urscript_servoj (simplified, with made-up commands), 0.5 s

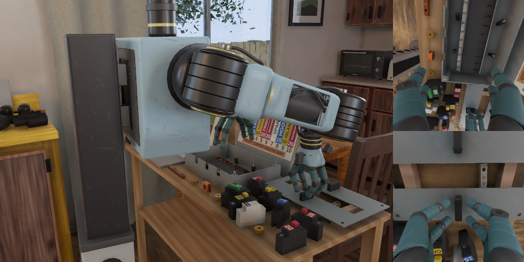R joints 73 4 -94 66 -104 78 -36, 490 25 52, 0 0 -100, 17 -99 0, 27, tips 19 -22 131, 19 21 131, -19 22 131, -19 -21 131. L joints 104 73 -113 132 -94 80 74, 360 253 162, 0 0 -100, 96 27 0, 112, tips 19 66 131, 19 -66 131, -19 -66 131, -19 66 131. Torso joints 741. Base. Camera -160 -743 497, 35 90 -26, 93 -36 -2
right: servoj([1.2725, 0.0740, -1.6477, 1.1485, -1.8066, 1.3646, -0.6293])
right: rq_move(194)
right: set_thumb([0.019, -0.022, 0.131])
right: set_index([0.019, 0.021, 0.131])
right: set_middle([-0.019, 0.022, 0.131])
right: set_ring([-0.019, -0.021, 0.131])
left: servoj([1.8125, 1.2731, -1.9800, 2.2957, -1.6385, 1.3886, 1.2869])
left: rq_move(0)
left: set_thumb([0.019, 0.066, 0.131])
left: set_index([0.019, -0.066, 0.131])
left: set_middle([-0.019, -0.066, 0.131])
left: set_ring([-0.019, 0.066, 0.131])
set_torso([0.741])
set_base([0.000, 0.000, 0.0000])

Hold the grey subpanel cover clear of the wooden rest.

right: servoj([1.2510, 0.0644, -1.6605, 1.1232, -1.8196, 1.3384, -0.6385])
right: rq_move(193)
set_base([0.000, 0.000, -0.0001])
